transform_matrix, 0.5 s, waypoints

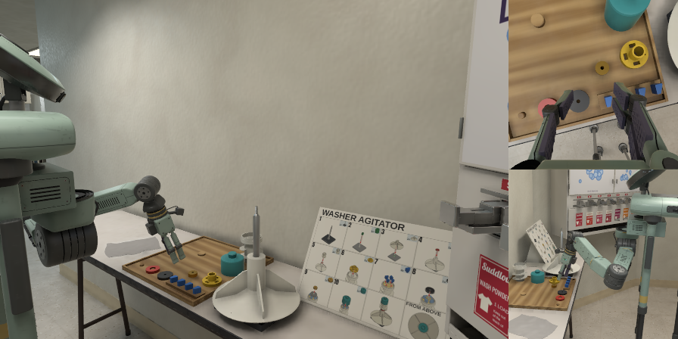R 574 109 846, 31 -5 -95, -14 -99 1, 62. Base. Camera 7 -867 1305, 69 71 -16, 72 -70 0
matrix: 0.941 -0.140 0.308 0.574 -0.130 -0.990 -0.051 0.109 0.312 0.008 -0.950 0.846; gripper: 0.062
base: 0.000 0.000 0.000

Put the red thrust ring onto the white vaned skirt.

matrix: 0.898 -0.183 0.401 0.553 -0.169 -0.983 -0.071 0.218 0.407 -0.004 -0.913 0.803
